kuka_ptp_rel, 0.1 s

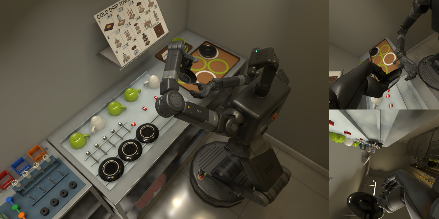R joints 38 33 -63 114 -17 25 -81, 367 84 205, 33 59 74, -41 80 -45, 31, tips 15 24 124, 21 70 126, 4 70 126, -13 70 121, -27 73 110. L joints -37 138 66 100 140 -69 -29, 408 125 344, -2 12 -99, -19 97 12, 0, tips 17 -43 121, 22 -59 124, 6 -56 123, -10 -43 56, -22 -42 51. Torso joints 246. Base. Camera -204 837 1284, 43 -39 -81, -67 -74 0

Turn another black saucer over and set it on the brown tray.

; hold
